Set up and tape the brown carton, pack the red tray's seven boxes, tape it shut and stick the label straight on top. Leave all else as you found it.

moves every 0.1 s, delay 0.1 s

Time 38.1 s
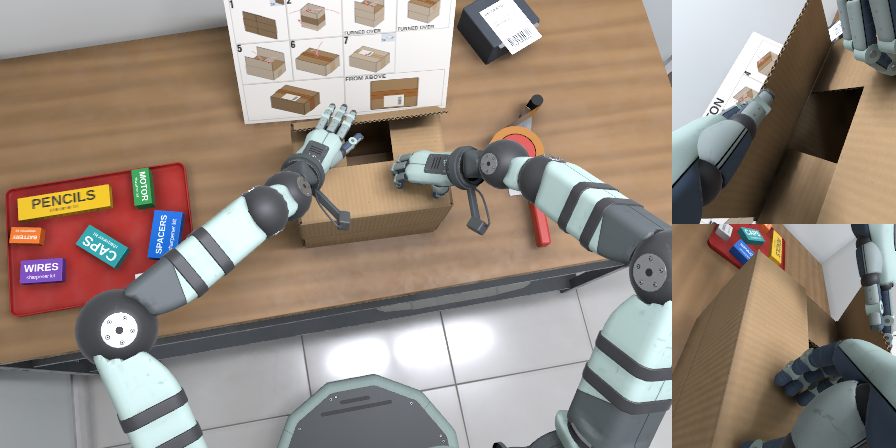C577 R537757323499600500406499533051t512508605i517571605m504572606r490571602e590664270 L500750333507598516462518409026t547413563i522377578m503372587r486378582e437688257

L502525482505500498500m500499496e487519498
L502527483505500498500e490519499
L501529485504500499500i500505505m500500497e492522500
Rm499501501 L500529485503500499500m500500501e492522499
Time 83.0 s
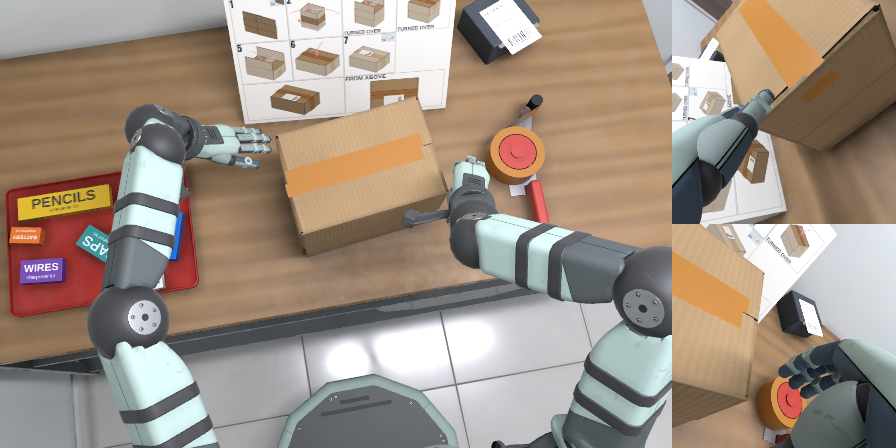C577 R551752319500600500524500597070t512498604i518580605m504580605r490581602e581654263 L454752332484598492412482457025t546413563i523379581m504371585r486380584e441687259

R504497500 L511503490503493496500
R508495501 L522505482507486493500
R509493500 L526503478509482491500
R511493500 L531502476511480490500
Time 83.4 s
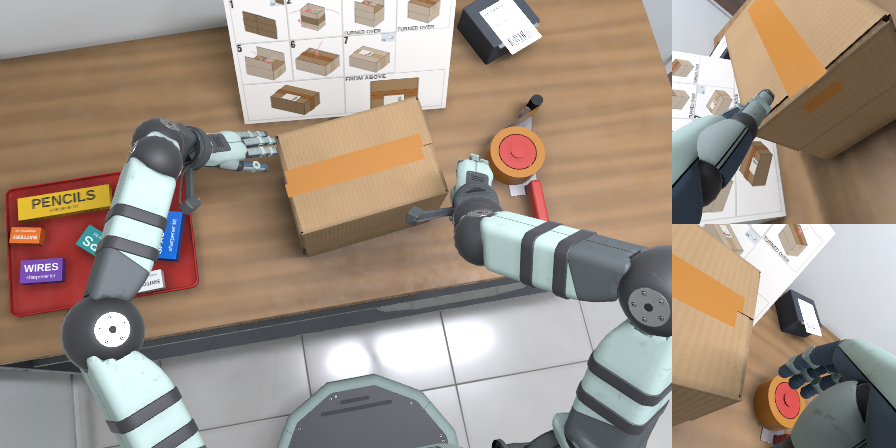C577 R553751320500600500524500597070t512498604i518580605m504580605r490581602e583654262 L459754329490599495416489447025t546413563i523379581m503371585r486380584e431688253

R514493503 L536504474512477489500e461524472
R515493504 L541505473513475487500
R516493504t501503500i500499500m500499500 L543506472514474486500
R518498504502493496500t501506500i500495500m500495500r500496500e515504499 L535506479512480489500
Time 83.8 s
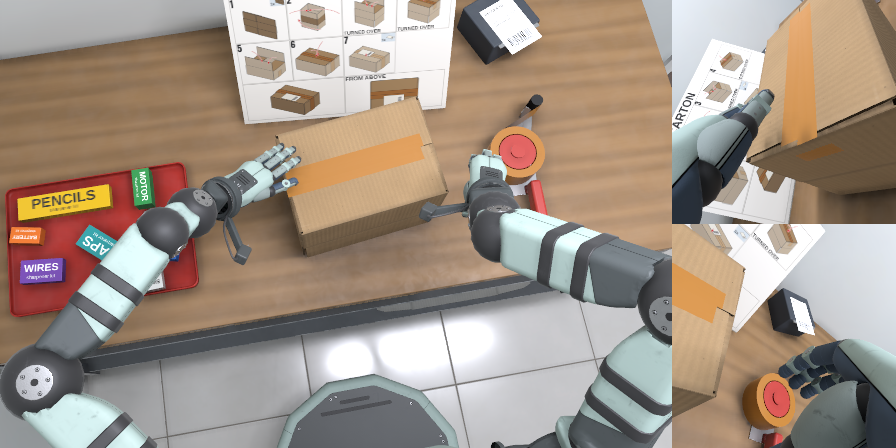C577 R558748321500600500524500597070t512498604i518580605m504580605r490581602e588653260 L474755319506599512438513422025t546413563i523379581m503371585r486380584e414696241

R520507503504482489500t500509500i500492500m500492500r500493500 L522507491507489495500
R522514503505476485500i500490500m500490500r500490500 L514508501504494498500
R523515504506474485500t500507500i500495500m500495500r500495500 L512509504503495499500
R523515503506474485500t500505500i500496500m500495500r500495500 L512509503503496499500
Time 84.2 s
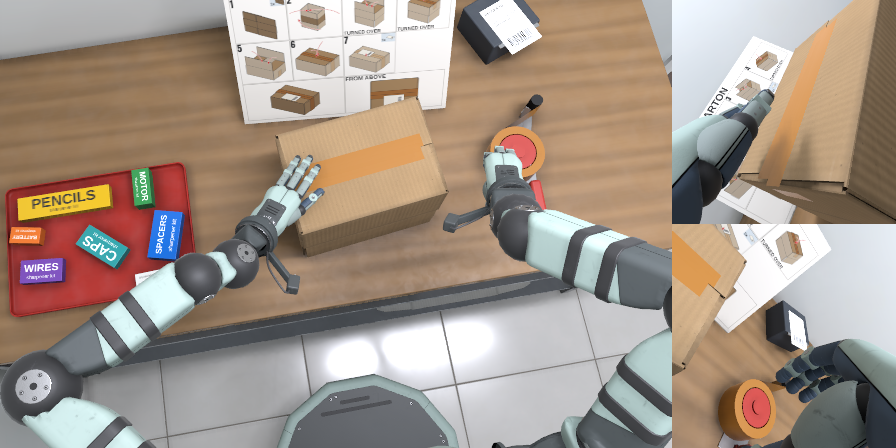C577 R565749323510599505507495600057t513504604i518574605m504574605r490576602e595655260 L485757314512596525457528414025t546413563i523379581m503371585r486380584e413701241

R523514502506474485500t500507500i500497500m500499500r500497500 L513508502504496499500
R523514502506474485500t500501500i500499500r500499500 L513507502504495499500
R523514502506474485500t500501500i500499500m500499500r500498500 L512508502503495499500
R523515503507474485500t500499500r500499500 L512508503503495499500
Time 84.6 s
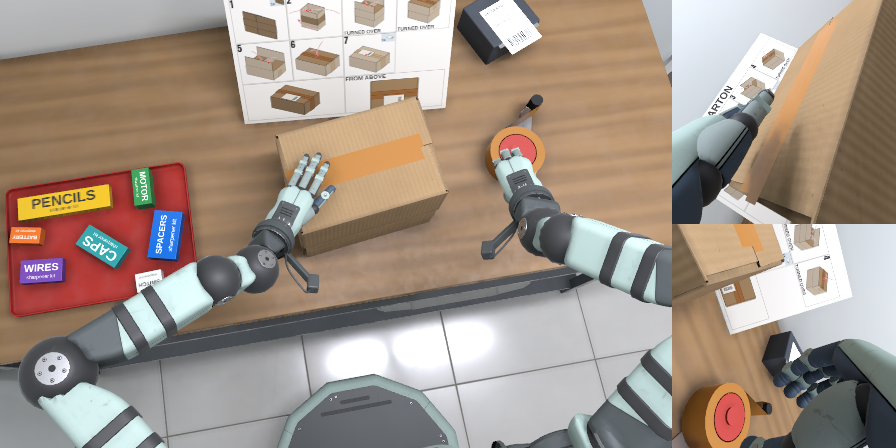C577 R577756325528593523462489592045t513512604i518568605m504569605r490570602e607661259 L491762316512594531465533413025t546413563i523379581m503371585r486380584e417704245

R523515503507474485500 L511508503504495499500
R524514503506474484500 L511508502504495499500
R523514502506474484500 L511508502503495499500
R519517502507474485500e522524494 L508508501502497499500
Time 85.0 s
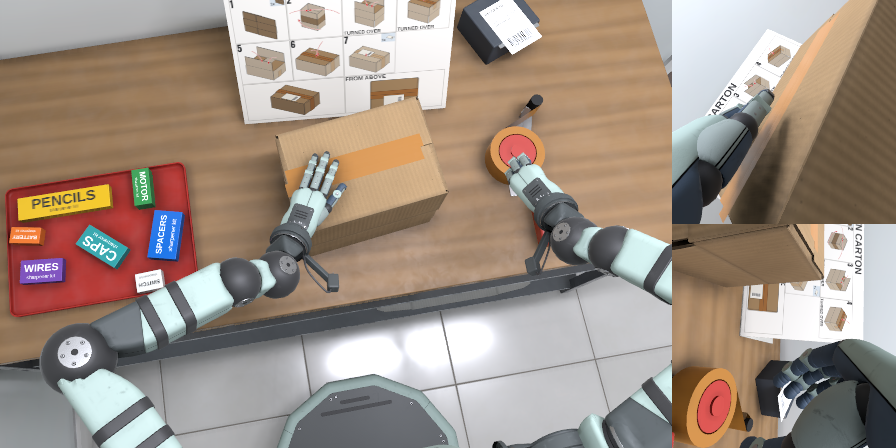C577 R587763328535583543429494570045t513511604i518568605m504568605r490569602e621670255 L496765318511592536472538412025t546413563i523379581m503371585r486380584e421707249

R515521501507473485500e516524500 L503507500
R512523501506473484500e509521505 L500507499
R511523501506474484500 L499506499
R511523500506474485500 L498507499r500499498
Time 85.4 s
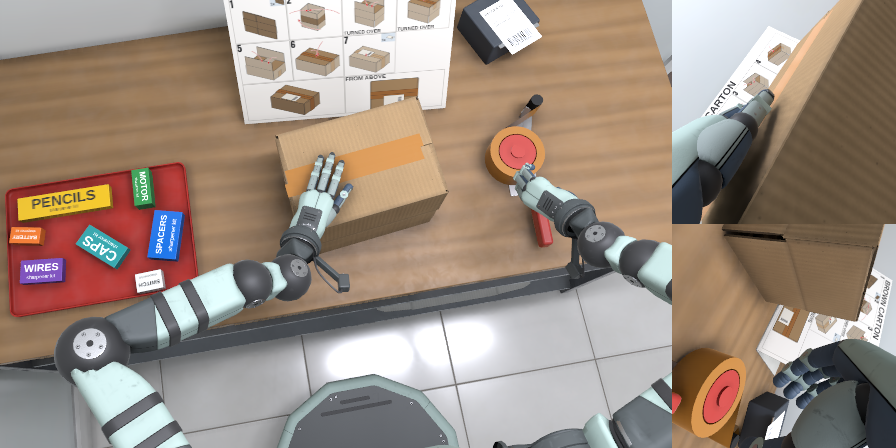C577 R594771329531571564408507538045t513511604i518568605m504568605r490569602e629679254 L498769319511592538475540412025t546413563i523379581m503371585r486380584e423710251

R512523500507474485500 L498508499500500500500e500509499
R512523501507474485500 L499510498r499500499
R512523502506475485500 L499512498m500502502
R508516502504482489500 Lr499504503
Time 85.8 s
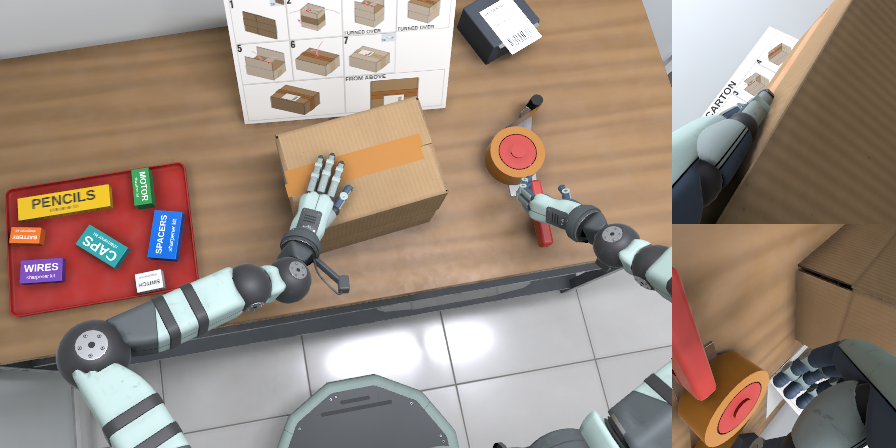C577 R599781330518558579404527502045t513511604i518568605m504568605r490569602e629686258 L498770319511591540475542413026t546413562i523378580m503369583r486377581e423713251

L498510498m500503504r499502500
L498510498i500502503r500504503
Lt501501501i500503503r500503501
Li500502503m501504504r500502500
